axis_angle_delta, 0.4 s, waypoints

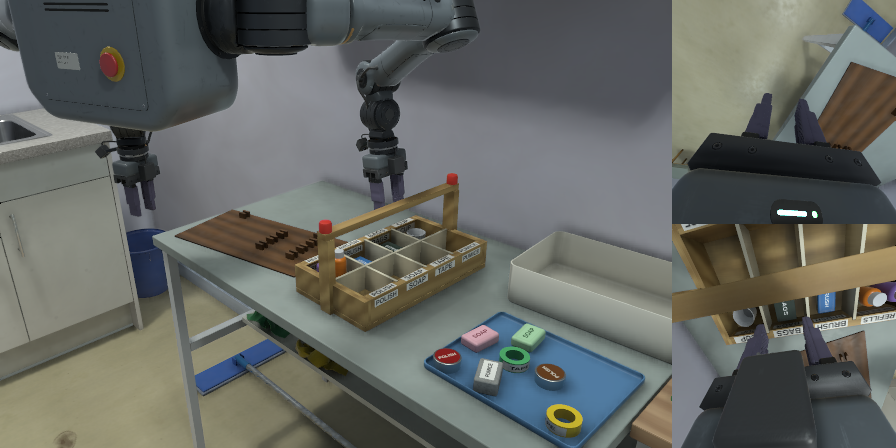R 483 -217 157, -4 -13 -99, -94 33 -1, 51. L 234 311 147, -1 0 -100, 100 -2 -1, 34. Base. Camera -675 -751 666, 79 46 -40, 49 -87 -3

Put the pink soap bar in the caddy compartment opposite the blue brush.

right position: -3.4 -4.5 6.6; rotation: 0.31 -0.10 -0.95 14.8
left position: 0.0 0.0 0.0; rotation: -0.03 -0.91 0.41 0.5
base: 0.0 0.0 0.0
